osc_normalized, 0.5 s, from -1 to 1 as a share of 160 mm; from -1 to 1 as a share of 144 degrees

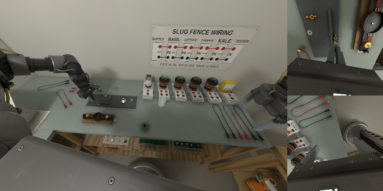R 429 -354 270, 0 0 -100, -100 -7 0, 110. L 465 487 72, 1 0 -100, -100 10 -1, 6. Base. Camera 127 19 615, 64 16 -75, 24 -97 0

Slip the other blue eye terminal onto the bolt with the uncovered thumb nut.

[0.000, 0.000, 0.000, 0.000, 0.000, 0.000, -1.00, -0.586, 0.010, 0.051, 0.000, 0.000, 0.086, 1.00, 0.000, 0.000, 0.000]
